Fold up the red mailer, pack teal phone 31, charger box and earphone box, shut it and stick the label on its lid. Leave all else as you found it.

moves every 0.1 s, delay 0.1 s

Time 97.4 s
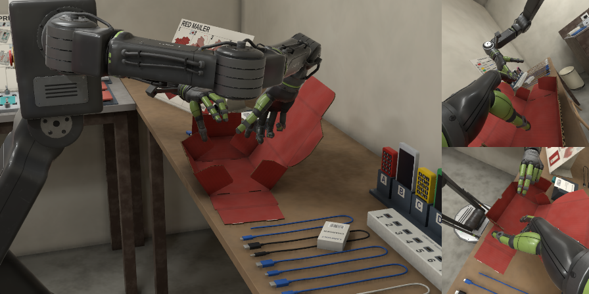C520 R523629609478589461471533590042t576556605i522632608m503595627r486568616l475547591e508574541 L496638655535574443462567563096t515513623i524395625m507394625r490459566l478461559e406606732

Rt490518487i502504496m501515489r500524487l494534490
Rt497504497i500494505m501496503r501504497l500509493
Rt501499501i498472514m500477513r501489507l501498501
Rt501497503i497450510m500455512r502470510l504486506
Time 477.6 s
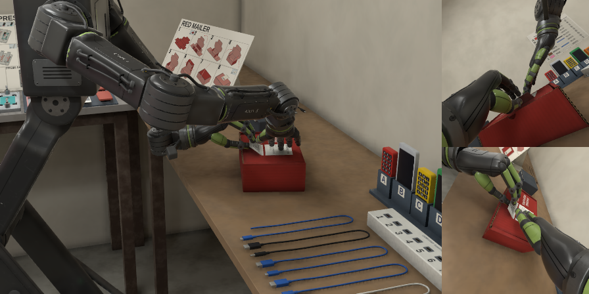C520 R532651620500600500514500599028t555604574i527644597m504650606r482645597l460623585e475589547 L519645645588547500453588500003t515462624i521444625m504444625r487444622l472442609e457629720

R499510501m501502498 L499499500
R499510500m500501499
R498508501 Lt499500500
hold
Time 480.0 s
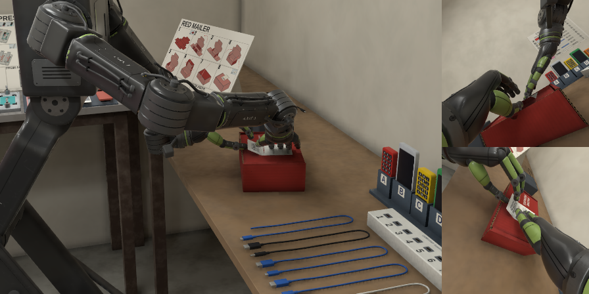C520 R532654621501600503515497599030t555604574i527644597m504655600r482646597l460623585e475592548 L516643645588547500453588500016t515469624i521438625m504438625r487437622l472435609e457630721

hold
Rm499490510r500499500
Rm499490510
hold
Rm499490510
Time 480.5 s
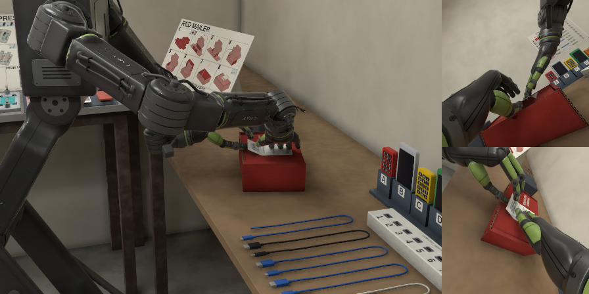C520 R532654621501600503514497599030t555604574i527644597m504654601r482645597l460623585e475592548 L516643645588547500453588500016t515469624i521438625m504438625r487437622l472435609e457630721

hold
Rm499490511
hold
Rm499489511
R498505499 L498499501
L495498501
L492498501t500501500i500499500m500498500r500499500l500499500
L490497501
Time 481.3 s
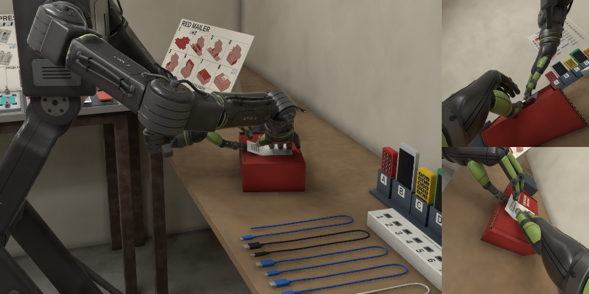C520 R532654621501600503514496599030t555604574i527644597m505654601r483644597l460623585e475592548 L516643645588547500453588500016t515469624i521438625m504438625r487437622l472435609e456630721

L489495502t500503500i500497500m500497500r500497500l500496500
Rm499489511 L485492504e499500504
L483489508t500505500i500495500m500496500r500496500l500495500
L485485516
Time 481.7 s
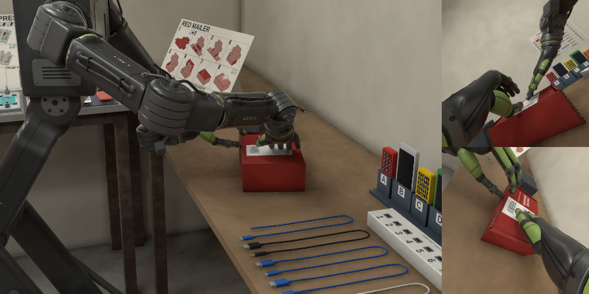C520 R532654621501600503514496599030t555604574i527644597m505654601r483644597l460623585e475592548 L512642646588547500453588500020t515471624i521436625m504435625r487435622l472433609e455630722

L487483524t500505500i500495500m500495500r500495500l500496500
L488482528t500503500
Rm498489512 L488482529t500504500i500496500m500495500r500495500l500496500e496490527
L489482528t500503500m500497500e497489527
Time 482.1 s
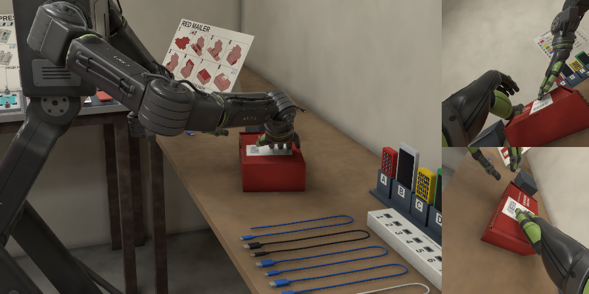C520 R532654621501600503514496599030t555604574i527644597m505654601r483644597l460623585e475592548 L505635655588547500453588500031t515476624i521430625m504430625r487429622l472428609e453628731

L490482528t500505500i500496500m500496500r500496500l500495500e495488527
Rm498490510 L493483529e494486528
Rm499489511 L495483530t500505500i500495500m500496500r500496500l500496500e493484529
L496484530m500497500e492483529
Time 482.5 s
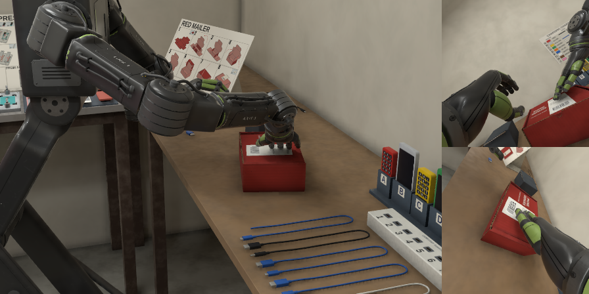C520 R532654621502600504514496599030t555604574i527644597m504654602r483644597l460623585e475592548 L501628665588547500453588500039t515480624i521426625m504426625r487425622l472423609e451623743

Rm499490510 L496486525e493484524
L497492513
hold
Rm498490510
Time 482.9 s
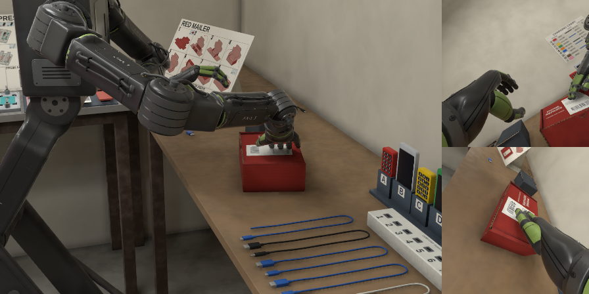C520 R532654621502600504514496599030t555604574i527644597m504653602r483644597l460623585e475592548 L499622677588547500453588500046t515484624i521422625m504423625r487422622l472420609e448617753

hold
Rm498489510
R498505499
R498498500
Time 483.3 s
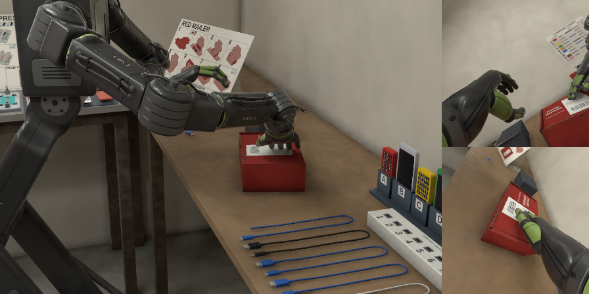C520 R532654621502600504514496599030t555604574i527644597m504654602r483644597l460623585e475592548 L499622676588547500453588500047t515484624i521422625m504423625r487422622l472420609e448617753

R498490501
R497491508m499489509
R496496517m500492507
R496503516m501496503
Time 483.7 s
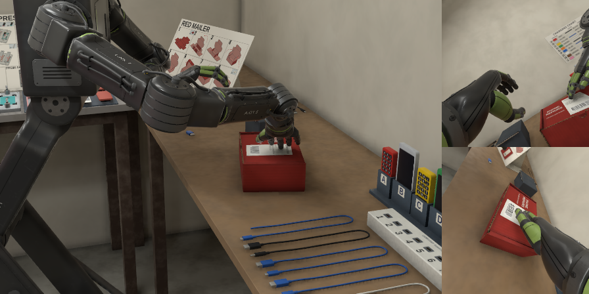C520 R532651623501600501514499599026t555604574i527644597m503645609r483644597l460623585e476590549 L499622676588547500453588500047t515484624i521422625m504423625r487422622l472420609e448617753

R497509508m502499501e505500507 L499499501
R497512502m502499501
R498514501m502500500
R498513501m502500501
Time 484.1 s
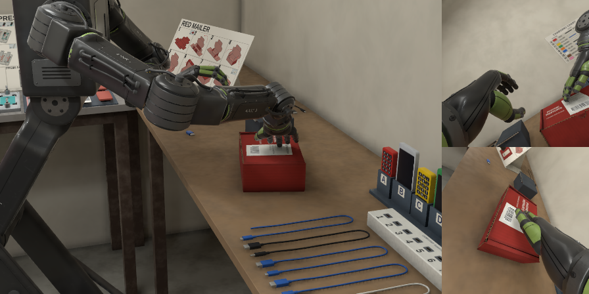C520 R532652627501600502515498599026t555604574i527644597m503646608r483644597l460623585e477590551 L499622676588547500453588500047t515484624i521422625m504423625r487422622l472420609e448617753

hold
R495500501m501496505
R491490501m501495506
R476490500
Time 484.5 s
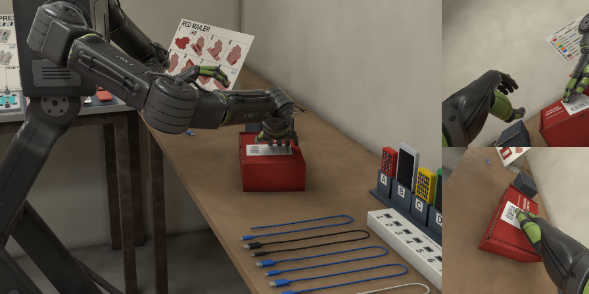C520 R532654627501600504515496599030t555604574i527644597m504654601r483644597l460623585e477591551 L499622676588547500453588500047t515484624i521422625m504423625r487422622l472420609e448617753

R459496499
R465503499m500502498
R483508500m500503497
R495510500m500503497
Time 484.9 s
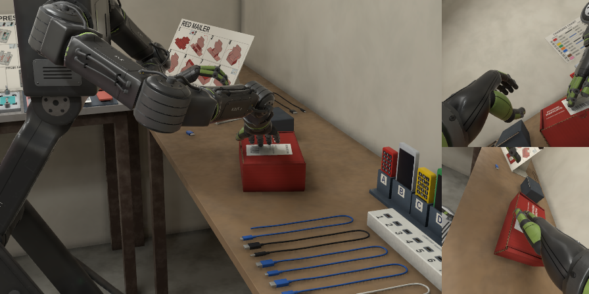C520 R519652627501600500515500599028t555604574i527644597m505650605r483644597l460623585e473589544 L499622677588547500453588500047t515484624i521422625m504423625r487422622l472420609e448617753

R498511500m501501499
R499509501
R498505500r500501500
R498497500
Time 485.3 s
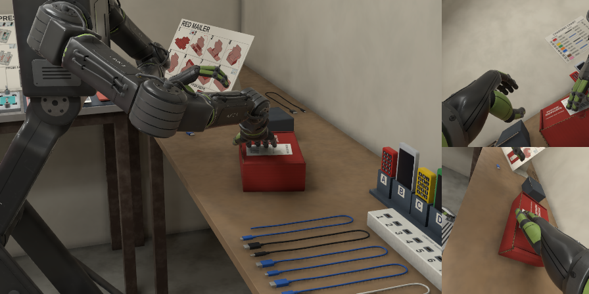C520 R518655627501600502515498599032t555604574i527644596m505657597r483645596l460623585e472591544 L499622676588547500453588500047t515484624i521422625m504423625r487422622l472420609e448617753

R499488498m500496506r500498502
R500487490m501495506r500498502e500489495
R500493482e495491491
R499502484m500499500
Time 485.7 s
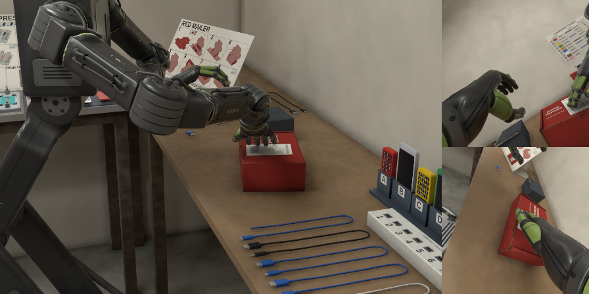C520 R518653626500600501515499599030t555604574i527644596m504654601r483645598l460623585e471589543 L500622677588547500453588500047t515484624i521422625m504423625r487422622l472420609e448617753

R499507492m500501498
R500509498
R500510500m500499501
R499508501m499499502
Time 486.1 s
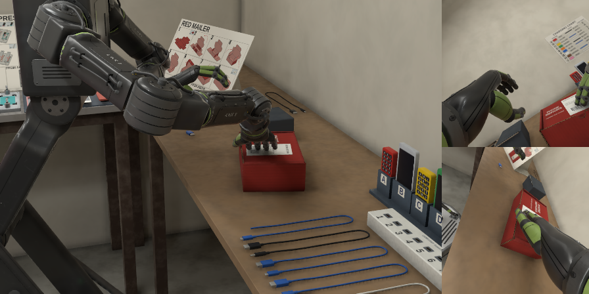C520 R518654620500600500514499599031t555604574i527644596m505655599r483645597l460623585e470589541 L499622676588547500453588500047t515484624i521422625m504423625r487422622l472420609e448617753

Rm498496505
R499497500m498496506
R499488498m498496505
R499488491m499495506
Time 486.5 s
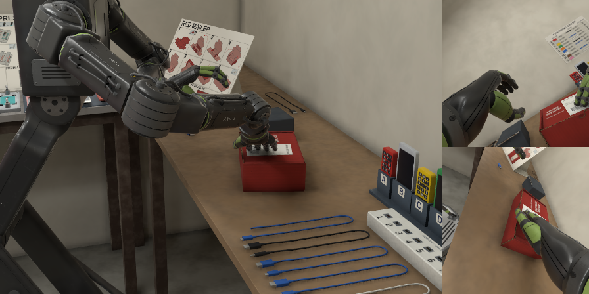C520 R518655620501600502514498599031t555604574i527644596m505656599r482646597l460623585e469590540 L499622676588547500453588500047t515484624i521422625m504423625r487422622l472420609e448617753

R499494484m500498503
R499502485m501500500
R499507493m501501498
R499509498m500502497
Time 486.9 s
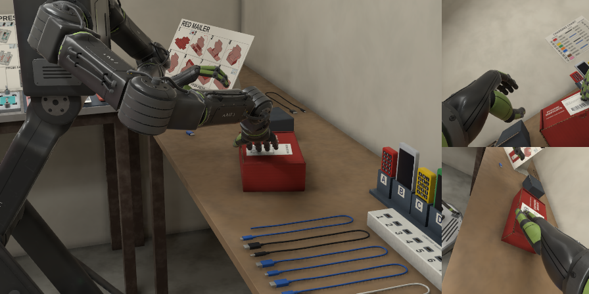C520 R518652616500600500514500599029t555604574i527644596m504653603r482645598l460623585e467588538 L499622677588547500453588500047t515484624i521422625m504423625r487422622l472420609e448617753

R499510500m500501499
R499509500m500500499
hold
R500498501m499498502
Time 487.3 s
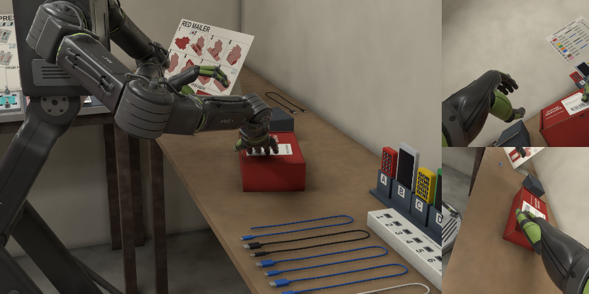C520 R518655615501600502515498599031t555604574i527644596m505656599r483645597l460623585e466590538 L499622676588547500453588500047t515484624i521422625m504423625r487422622l472420609e448617753

R504488501m499497503
R521488501m498498501e515493511
R539493501m499501498e523497522
R532500501
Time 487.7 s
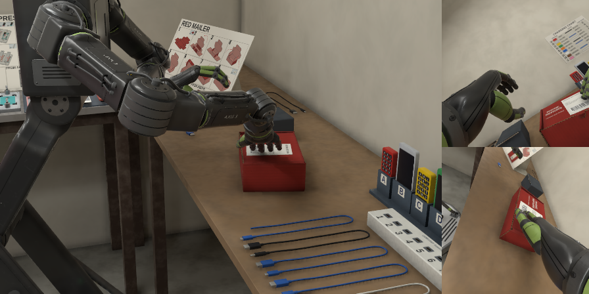C520 R520652615500600501514499599029t555604574i527644596m505652604r483645597l460623585e469588539 L499622676588547500453588500047t515484624i521422625m504423625r487422622l472420609e448617753

R514505501m500504495
R502509500m500501498
R499510499m499501499
R499509500m499496503
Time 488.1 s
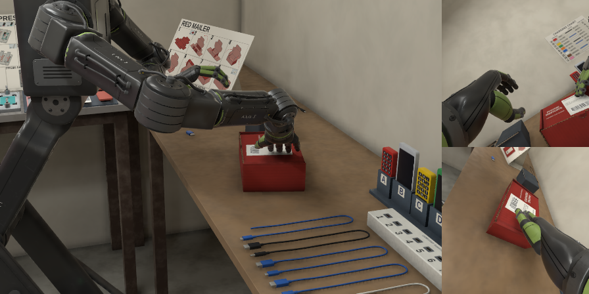C520 R531653615500600501514499599030t555604574i527644597m505654601r482645598l460623585e473590545 L499622676588547500453588500047t515484624i521422625m504423625r487422622l472420609e448617753

Rm499498501
R499505501
Rm498498502
Rm498498502
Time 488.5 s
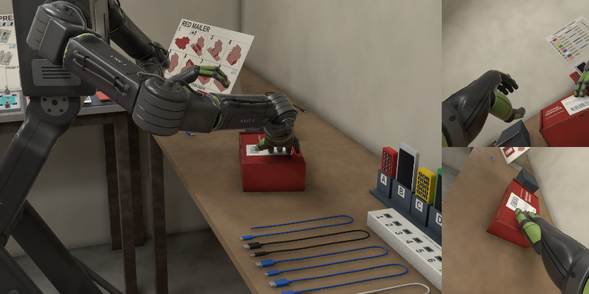C520 R532655615501600502514497599031t555604574i527644596m506656598r483646596l460623585e473591545 L499622676588547500453588500047t515484624i521422625m504423625r487422622l472420609e448617753

Rm497498503
R498503500m497497504 Lt500503500i500497500m500496500r500496500l500496500
R498494500r499498502 Lt500514500i500486500m500485500r500485500l501488499
R498482500m497496505r499498503
R495469497m498496505r500499502 Li500491500
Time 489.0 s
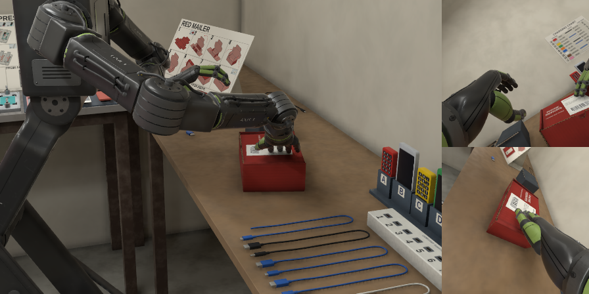C520 R532653615500600501514499599031t555604574i527644596m503655600r482645598l460623585e473590545 L499622676588547500453588500063t515492624i521413625m504413625r487413622l472411609e448617753

R491460491m501498502r501500500 Ll500497499
R484462484m502500500r500501499e487480479
R477469478e482481476
R473474475r500500499
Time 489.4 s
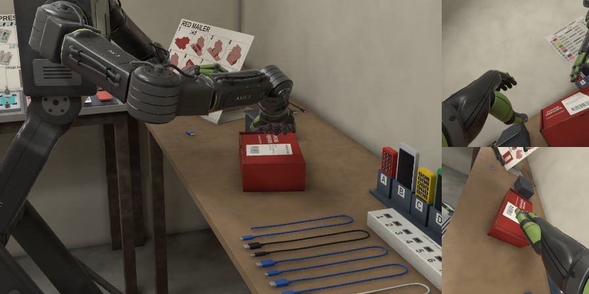C520 R527638610501600500514500599029t555604574i527644596m504652602r482645597l460623585e470583539 L499622677588547500453588500075t515498624i521408625m504408625r487407622l473407608e448617753

R472476474m500501500r500501499
R472478474r500500499
R471480474r500499500
R468484474r500499501
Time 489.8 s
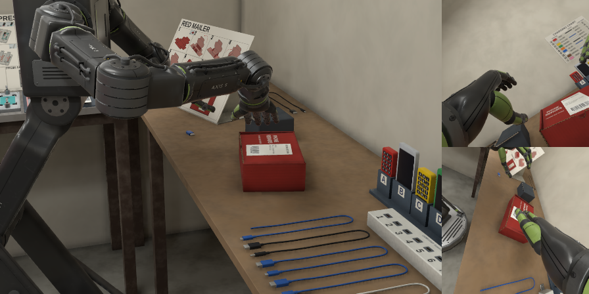C520 R515629598501600500515500599030t555604574i527644596m504654602r482645597l460623585e458577528 L499622676588547500453588500075t515498624i521408625m504408625r487407622l472407608e448617753

R467488475
R476493483
R490497494
hold
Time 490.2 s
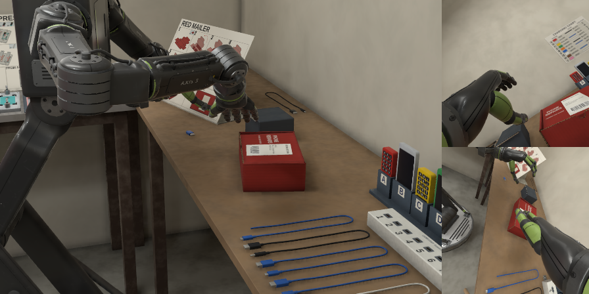C520 R504625590501600500515500599030t555604574i527644597m504654602r482645597l460623585e444573520 L499622676588547500453588500075t515498624i521408625m504408625r487407622l472407608e448617753

hold
hold
hold
hold
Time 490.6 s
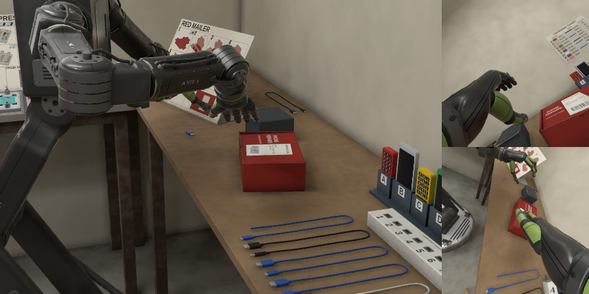C520 R504625590500600500514500599030t555604574i527644596m504654602r482645597l460623585e444573520 L500622676588547500453588500075t515498624i521408625m504408625r487407622l472407608e448617753

R498499501 L497499500
hold
R499499501
hold
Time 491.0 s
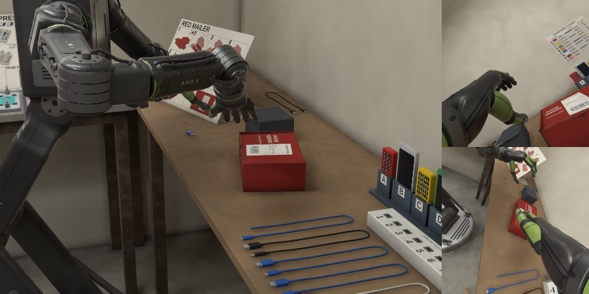C520 R504625590500600500514500599030t555604574i527644596m504654602r482645597l460623585e444573520 L499622676588547500453588500075t515498624i521408625m504408625r487407622l472407608e448617753

hold
hold
hold
hold
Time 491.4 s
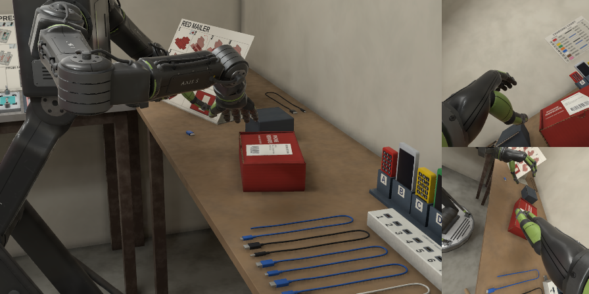C520 R504625590500600500514500599030t555604574i527644596m504654602r482645597l460623585e444573520 L499622676588547500453588500075t515498624i521408625m504408625r487407622l472407608e448617753

hold
hold
hold
hold
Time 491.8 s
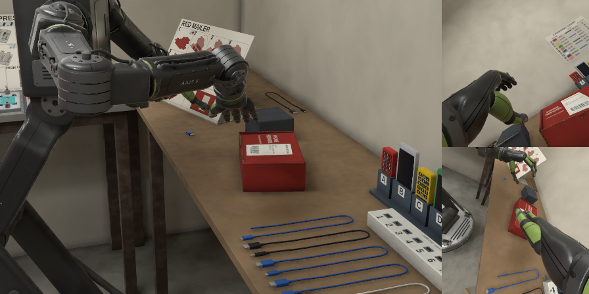C520 R504625590500600500514500599030t555604574i527644596m504654602r482645597l460623585e444573520 L499622676588547500453588500075t515498624i521408625m504408625r487407622l472407608e448617753

done
